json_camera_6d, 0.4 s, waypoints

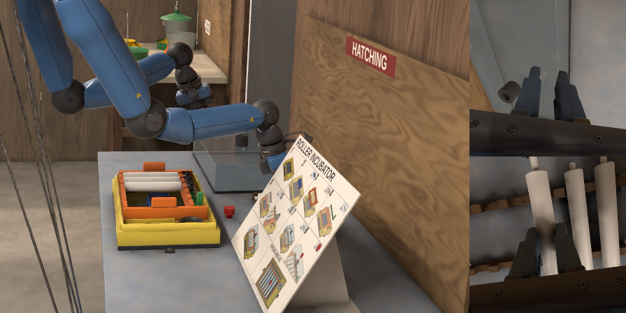R 131 100 2002, 26 91 32, 18 28 -94, 23. L -82 -82 2236, 31 87 38, -95 27 16, 22. Base. Camera 710, 5 -96 -28
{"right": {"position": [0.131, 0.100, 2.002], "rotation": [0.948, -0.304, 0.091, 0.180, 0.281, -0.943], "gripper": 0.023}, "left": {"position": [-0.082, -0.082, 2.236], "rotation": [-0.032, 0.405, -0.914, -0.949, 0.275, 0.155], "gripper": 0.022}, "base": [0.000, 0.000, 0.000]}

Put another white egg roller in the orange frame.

{"right": {"position": [0.052, 0.045, 1.980], "rotation": [0.950, -0.300, 0.091, 0.180, 0.285, -0.941], "gripper": 0.015}, "left": {"position": [-0.083, -0.082, 2.236], "rotation": [-0.028, 0.402, -0.915, -0.951, 0.272, 0.148], "gripper": 0.022}, "base": [0.000, 0.000, 0.000]}
